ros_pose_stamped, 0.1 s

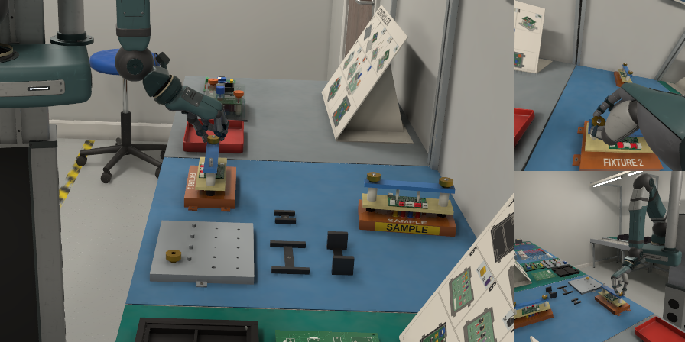R 53 455 95, -36 31 -88, 56 83 6, 6, tips 9 32 123, 18 62 125, 7 45 63. Base. Camera 1731 136 679, -91 22 -36, 23 97 4
pose: {position: {x: 0.0528, y: 0.4548, z: 0.0951}, orientation: {x: -0.277, y: -0.929, z: -0.101, w: 0.225}}
gripper: {position: 0.0062}
thumb: {thumb_x: 0.0090, thumb_y: 0.0323, thumb_z: 0.1228}
index: {index_x: 0.0182, index_y: 0.0619, index_z: 0.1253}
middle: {middle_x: 0.0069, middle_y: 0.0449, middle_z: 0.0631}
base: {forward: 0.0000, left: 0.0000, turn_left: 0.000}

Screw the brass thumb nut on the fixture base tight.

pose: {position: {x: 0.0604, y: 0.4519, z: 0.0959}, orientation: {x: -0.281, y: -0.927, z: -0.102, w: 0.225}}
gripper: {position: 0.0000}
thumb: {thumb_x: 0.0135, thumb_y: 0.0498, thumb_z: 0.1168}
index: {index_x: 0.0192, index_y: 0.0434, index_z: 0.1178}
middle: {middle_x: 0.0069, middle_y: 0.0449, middle_z: 0.0630}
